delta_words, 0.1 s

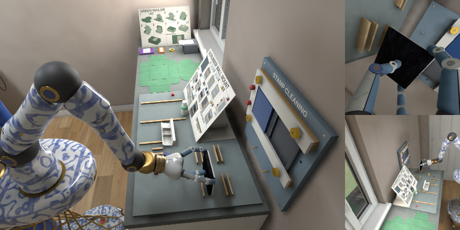R 80 658 431, 93 36 6, 35 -93 3, 82, tips 0 -12 146, 61 29 148, -61 29 148. Base. Camera 801, -3 67 74, 100 4 0

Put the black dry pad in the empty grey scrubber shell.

R right 20 up 48 near 5 cw 1 tipright 2 close 15t500499500i478496501m522495502 B500500500
